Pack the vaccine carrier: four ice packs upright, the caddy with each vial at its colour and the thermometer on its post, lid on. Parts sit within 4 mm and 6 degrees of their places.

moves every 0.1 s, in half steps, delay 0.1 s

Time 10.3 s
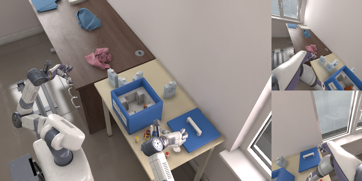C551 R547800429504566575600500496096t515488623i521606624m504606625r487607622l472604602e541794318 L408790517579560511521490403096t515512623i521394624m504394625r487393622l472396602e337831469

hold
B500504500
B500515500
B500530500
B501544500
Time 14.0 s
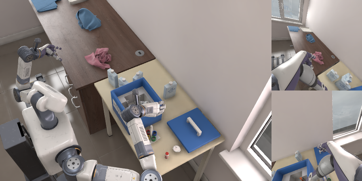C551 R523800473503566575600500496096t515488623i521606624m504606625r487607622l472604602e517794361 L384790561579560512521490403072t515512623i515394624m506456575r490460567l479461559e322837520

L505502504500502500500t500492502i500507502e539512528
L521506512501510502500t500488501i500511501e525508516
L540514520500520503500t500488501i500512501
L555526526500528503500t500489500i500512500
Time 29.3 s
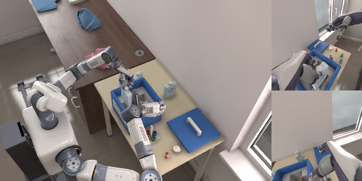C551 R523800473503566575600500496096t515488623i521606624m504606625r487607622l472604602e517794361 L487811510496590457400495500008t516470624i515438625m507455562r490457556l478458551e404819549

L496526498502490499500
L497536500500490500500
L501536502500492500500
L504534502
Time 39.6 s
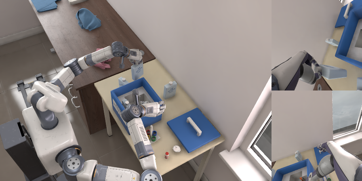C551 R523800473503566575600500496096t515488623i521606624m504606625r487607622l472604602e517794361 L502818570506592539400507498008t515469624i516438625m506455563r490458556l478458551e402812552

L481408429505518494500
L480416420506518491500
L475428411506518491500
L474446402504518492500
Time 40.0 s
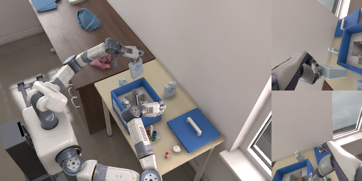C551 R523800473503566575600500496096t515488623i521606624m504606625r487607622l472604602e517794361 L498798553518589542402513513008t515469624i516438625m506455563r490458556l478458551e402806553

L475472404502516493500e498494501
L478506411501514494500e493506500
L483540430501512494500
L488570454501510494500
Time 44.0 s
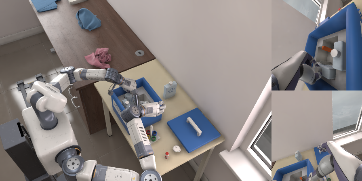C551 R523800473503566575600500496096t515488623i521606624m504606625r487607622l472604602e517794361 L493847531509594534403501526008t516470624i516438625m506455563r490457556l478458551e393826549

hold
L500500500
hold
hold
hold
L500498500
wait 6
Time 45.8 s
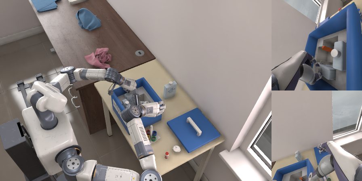C551 R523800473503566575600500496096t515488623i521606624m504606625r487607622l472604602e517794361 L493847531510594534403501526011t516472624i517438626m506455563r490457556l478458551e393826549

Lt500506500i499491500m500500502r500501502l500500502
Lt499506500i499493500m500501507r500502506l500501503
Li500496500m500500506r500501505
Lm500500506r500501503l501502505
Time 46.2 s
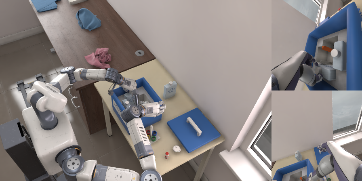C551 R523800473503566575600500496096t515488623i521606624m504606625r487607622l472604602e517794361 L494847531509594534403500525019t515477624i515430626m506456565r490459558l478459553e393826549

Lt500500501m500500502r500502503l501501503
L500496500t500498500i500501500m500500502r500502503l500500503
L500478500m500500502r500501503l500500502
L501456502498500501500t500503500i499496500
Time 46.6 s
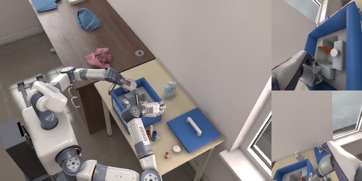C551 R523800473503566575600500496096t515488623i521606624m504606625r487607622l472604602e517794361 L493847531509594534403500525021t515479625i515429626m506456570r490461563l478460557e393826549

L511446504494494502500i500496500m500500502
L525450514488486504500m500500502r500499501l501500501
L550462527478474504500r500499501
L572474539468462504500m500500501r500499501
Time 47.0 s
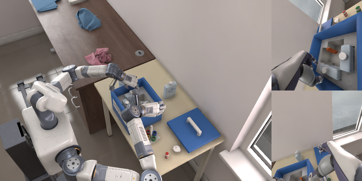C551 R523800473503566575600500496096t515488623i521606624m504606625r487607622l472604602e517794361 L496838532506595530402500521025t515481625i515425626m506456573r490461565l478461559e398823550

L585482546461454502500
L583488547459452498500
L581492547459452496500
L577496545458452491500
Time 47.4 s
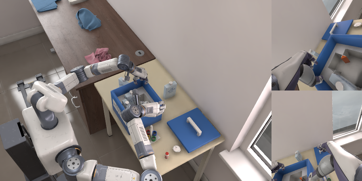C551 R523800473503566575600500496096t515488623i521606624m504606625r487607622l472604602e517794362 L511834540499600505400500492026t515481625i515425626m506456574r490460566l479460559e413820545

L575500543460450487500
L572504543461450484500
L574506542463450480500
L574510542465450476500
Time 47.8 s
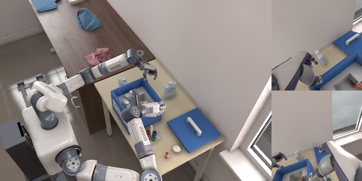C551 R523800473503566575600500496096t515488623i521606624m504606625r487607622l472604602e517794362 L528834549512596474411499455026t515482625i515425626m506456574r490460566l479460559e426819538

L576514541468450474500
L576520541468450471500
L575530536472452469500
L571542531477454470500
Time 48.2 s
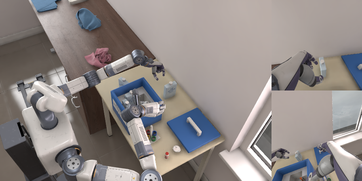C551 R523800473503566575600500496096t515488623i521606624m504606625r487607622l472604602e517794362 L545836556539583461431499428026t515482625i515425626m506456574r490460566l479460559e434819531

L554548519484464475500
L536546508490476483500
L517532502496486491500
L506512501499494496500
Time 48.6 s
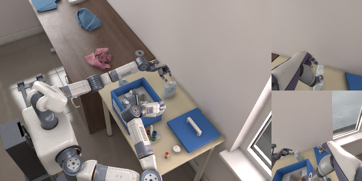C551 R523800473503566575600500496096t515488623i521606624m504606625r487607622l472604602e517794362 L555844559558572463447499415026t515482625i515425626m506456574r490460566l479460559e437821526

hold
hold
hold
L508520494502500499500
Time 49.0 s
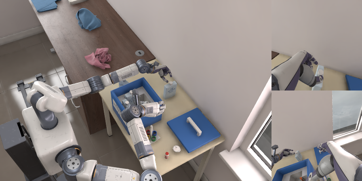C551 R523800473503566575600500496096t515488623i521606624m504606625r487607622l472604602e517794361 L556845559560571464449499414026t515482625i515425626m506456574r490460566l479460559e437822525

L516538491t501494500i500506500
L518548487
L514538492t500494500i499506500
L506524495t500495500i500506500
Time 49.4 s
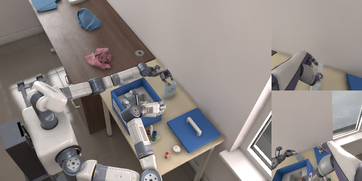C551 R523800473503566575600500496096t515488623i521606624m504606625r487607622l472604602e517794361 L559852557561571464449500414019t515477625i515430626m506456574r490460566l479460559e440823522

Lt500495500i500506500
Lt500495500i501507500
L500500500t500495500i501507500
Lt500495499i500502499
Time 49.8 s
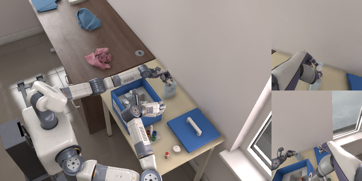C551 R523800473503566575600500496096t515488623i521606624m504606625r487607622l472604602e517794361 L559854557561571464449500414011t515471625i515435626m506456574r490460566l479460559e441823521

Lt500493498i501510497
Lt501481493i503522492m500500497r500500498l500500498
Lt503470487i506533485r500500497
L500500500t504467486i507534484m500500497r500500497l501500497
Lm500500497r500500497
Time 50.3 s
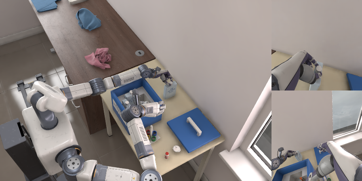C551 R523800473503566575600500496096t515488623i521606624m504606625r487607622l472604602e517794361 L559854557561571464449500414008t515470624i515437626m506456572r490460564l479460558e441823521

Lm500500497r500500497l501500498
Lm500500497r500500497l500500498
Lt504467485m500500497r500500497l500500498
hold
Lm500500497r500499497l500499498
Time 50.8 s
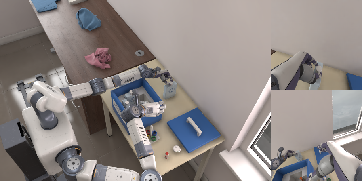C551 R523800473503566575600500496096t515488623i521606624m504606625r487607622l472604602e517794361 L559854557561571464449500414008t515469624i515438626m506456567r490460559l479460554e441823521

L500488500
L500466500500500497500m500500497l500499498
L499436498e490490520
L496410495502500496500m500499498r500499499l500499499
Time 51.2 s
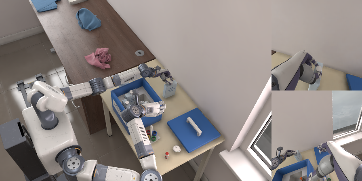C551 R523801473503566575600500496096t515488623i521606624m504606625r487607622l472604602e517794361 L559849557561570464449501414008t514469624i515437626m507456563r490459557l478459552e440822523

L490392490504500495500
L484388485504500495500
L477392480504500495500t505468486r499498499
L473394470504502495500
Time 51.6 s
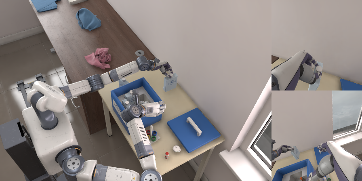C551 R523800473503566575600500496096t515488623i521606624m504606625r487607622l472604602e517794361 L557830555563569466450504414008t514469624i515437626m507455562r490459556l478458551e437821527

L464398462504502495500
L455404454505500494500e475502524
L447412447504500492500e471506524
L444422439502500493500e473508520
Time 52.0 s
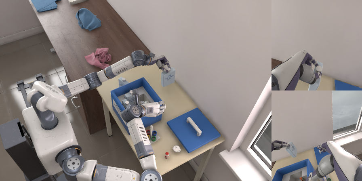C551 R523800473503566575600500496096t515488623i521606624m504606625r487607622l472604602e517794361 L549810547566568469450509414008t514469624i515437626m507455562r490457556l478458551e433820531

L439432433504502495500e475510516
L433444428504502495500e475514514
L428456424505502494500e474520509
L425470421505500494500e475524506
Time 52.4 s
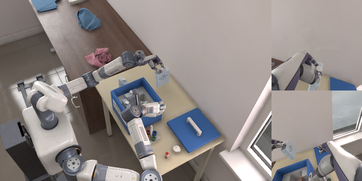C551 R523800473503566575600500496096t515488623i521606624m504606625r487607622l472604602e517794361 L535796532570565471450514414008t515469624i515437626m507455562r490457556l478458551e426824535

L426484418504500495500e476526505
L425498417504502495500e475528504
L425514417504502495500
L427530420504502495500
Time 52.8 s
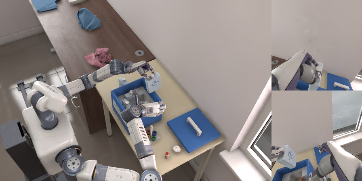C551 R523800473503566575600500496096t515488623i521606624m504606625r487607622l472604602e517794361 L520795515573563473451519415008t515469624i515437626m507455562r490457556l478458551e421830535

L438548431502502496500
L453564448502502496500
L470566467503500498500
L485556484e462534496
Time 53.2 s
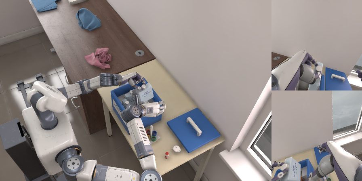C551 R523800473503566575600500496096t515488623i521606624m504606625r487607622l472604602e517794361 L510805505574562473451522415008t515469624i515437626m507455562r490457556l478458551e416838534

L496534495e476516501
L499516498
hold
hold
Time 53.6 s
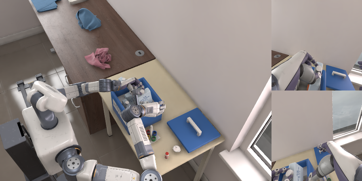C551 R523800473503566575600500496096t515488623i521606624m504606625r487607622l472604602e517794361 L509811503574562474452522415008t515469624i515437626m507455562r490457556l478458551e411843533

hold
hold
L497508492
L495520484500498497500
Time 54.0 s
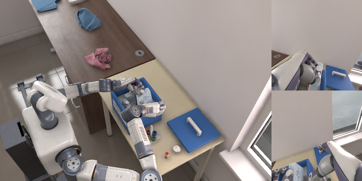C551 R523800473503566575600500496096t515488623i521606624m504606625r487607622l472604602e517794361 L509811503574562474452522415008t515469624i515437626m507455562r490457556l478458551e411842533

L493530480
L494530485500496500500
L494530495
L494528502
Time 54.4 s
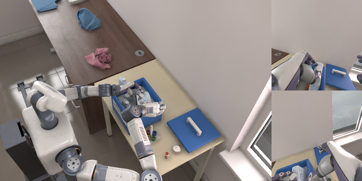C551 R523800473503566575600500496096t515488623i521606624m504606625r487607622l472604602e517794361 L508817500575561475453523414008t515469624i515437626m507455562r490457556l478458551e409846530

L496526501
L498518497
L496510488
L492502483
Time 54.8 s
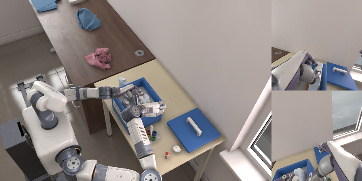C551 R523800473503566575600500496096t515488623i521606624m504606625r487607622l472604602e517794361 L507822500575562475453522414008t515469624i515437626m507455562r490457556l478458551e405849529

L484498482e497502500
L476500485e490502503
L480510490e484506502
L488518494e484510499
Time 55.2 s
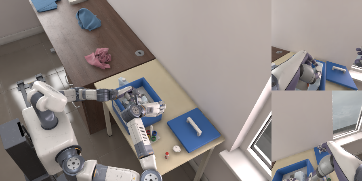C551 R523800473503566575600500496096t515488623i521606624m504606625r487607622l472604602e517794361 L503823497575561476454523414008t515469624i515437626m507455562r490457556l478458551e404850529

L498522501498500501500
L506524508495500506500
L514524515491500512500
L517524520488500514500
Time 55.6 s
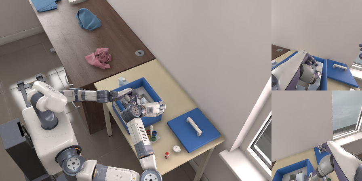C551 R523800473503566575600500496096t515488623i521606624m504606625r487607622l472604602e517794361 L504828497574563474453520414008t515469624i515438626m507455562r490457556l478458551e402852529

L521532524486500518500
L524538522486500521500
L523538520487500520500
L518530517490500513500
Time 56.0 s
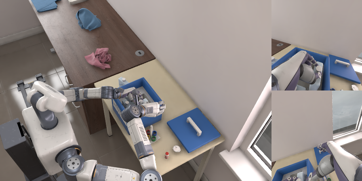C551 R523801473503566575600500496096t515488623i521606624m504606625r487607622l472604602e517794361 L508834501565569468452506413008t515469624i515437626m507455562r490457556l478458551e404850529

L506538511495498506500
L501554504e475514496
L500556503
L501544502500500500500
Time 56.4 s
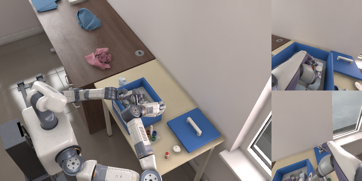C551 R523800473503566575600500496096t515488623i521606624m504606625r487607622l472604602e517794361 L509843503563570466452500412008t515469624i515437626m507455562r490457556l478458551e402852528

L500524500
hold
hold
hold
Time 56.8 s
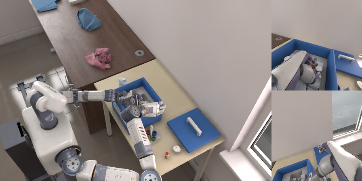C551 R523800473503566575600499496096t515488623i521606624m504606625r487607622l472604602e517794361 L509847503563570466452501412008t516469624i515438626m507455562r490457556l478458551e399854527

L501500502500500500500
hold
hold
hold
L500498500
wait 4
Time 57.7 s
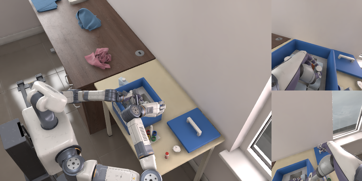C551 R523800473503566575600500496096t515488623i521606624m504606625r487607622l472604602e517794361 L509847504563570466452500412008t515469624i515437626m507455562r490457556l478458551e399854528

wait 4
L500502500t502481494i503520493
L502504499t500498500i500502500
L502506499t500502500i500498500
Lt500503500i500496500
Lt500507499i500492499m500500502r500501502l500501501
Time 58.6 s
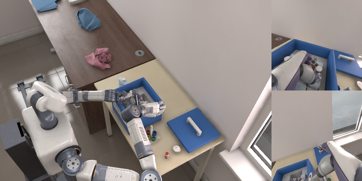C551 R523800473503566575600500496096t515488623i521606624m504606625r487607622l472604602e517794361 L509847503563570466452501412012t515472625i515436626m507455562r490457556l478458551e399854527

Lt500507500m500501505r500502504l501502503
Lt499505500i500496500m500501506r500501503l501502506
Lt499504500m500500506r500501506l500500504
Lm500500506l500500502
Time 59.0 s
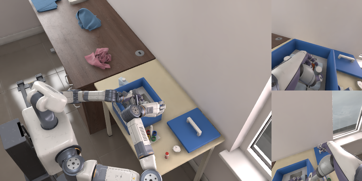C551 R523800473503566575600500496096t515488623i521606624m504606625r487607622l472604602e517794361 L509848503563570466452501412021t516479624i515429625m507456569r490459560l478460556e399854527

Lt499500500m500500502r500500504l500500502
L502490499t499498500m500500502r500500502
L502468499t500497500i500503499m500501502r500500502l501501503
L498450507i500503499m500500502l501500501
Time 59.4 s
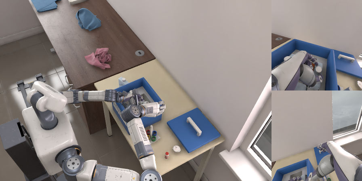C551 R523800473503566575600500496096t515488623i521606624m504606625r487607622l472604602e517794361 L509846503563570466452500412021t515479624i515429626m507456572r490459564l478460558e399854527

L490446517501498502500t500501500i500499500m500500502l501500501
L477454540501496504500t500503500i500495500r500500501
L464466565502494506500t500504500i500494500e473470540
L452476586502494506500
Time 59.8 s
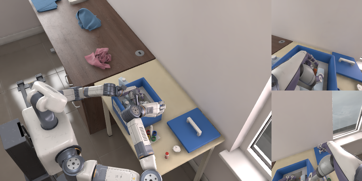C551 R523800473503566575600500496096t515488623i521606624m504606625r487607622l472604602e517794361 L505836511562572468454500411024t515480624i515427625m507456574r490459566l479460559e400848532

L447482595503492508500
L445488599503490508500
L445492599503490508500
L446496601503490508500e429466536
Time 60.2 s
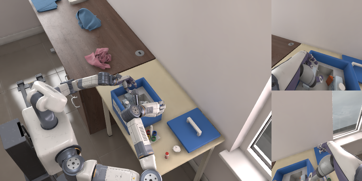C551 R523800473503566575600500496096t515488623i521606624m504606625r487607622l472604602e517794361 L495833528560575473459500409026t515481624i515425625m507456574r490459566l479460559e391844539

L446500601504490509500e427464533
L446506601504490509500e431466525
L447512600503492508500e430468517
L453522593503492508500
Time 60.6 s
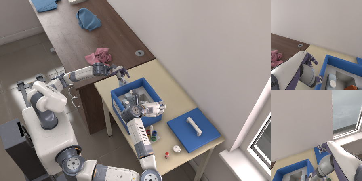C551 R523800473503566575600500496096t515488623i521606624m504606625r487607622l472604602e517794361 L484834549557579479465500406026t515481624i515425625m507456574r490459566l479460559e376837545

L458532587502492506500
L468540567502492506500
L486544538
L498536514
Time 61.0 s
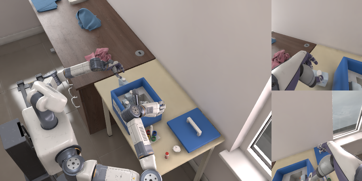C551 R523800473503566575600500496096t515488623i521606624m504606625r487607622l472604602e517794361 L476842566555582483470500405026t515481624i515425625m507456574r490459566l479460559e364833546

L502522503
hold
hold
hold
hold
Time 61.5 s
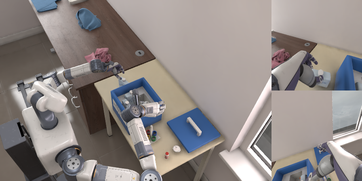C551 R523800473503566575600500496096t515488623i521606624m504606625r487607622l472604602e517794361 L476845566555582483470500404026t515481624i515425625m507456574r490459566l479460559e364834546

L505520496500498500500
L511540494t500495500i500504500
L512550493
L510542497t500495500
L506526498t500496500i500503500
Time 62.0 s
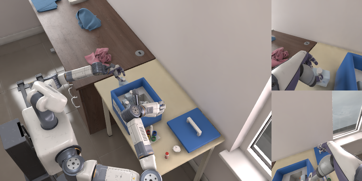C551 R523800473503566575600500496096t515488623i521606624m504606625r487607622l472604602e517794361 L478852565555582483471500404020t515477624i515428625m507456574r490459566l479460559e365838543

L502510499t500497500i500503500
L500500500t500497500i500503500
Lt500497500i500503500
Lt500497500i500503500
Lt500496500i500503500
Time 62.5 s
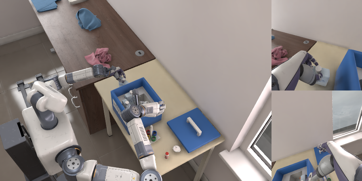C551 R523800473503566575600500496096t515488623i521606624m504606625r487607622l472604602e517794361 L479854565555582484471500404013t515473624i516432625m507456574r490459566l479460559e365839543

Li500503500
Lt500501500i500503500
Lt500501500i500499500
Lt501488496i501510497m500500499r500500499l500500499
Lt502474492i503522492m500500497r500500497l500500497
Lt503467486i505530486
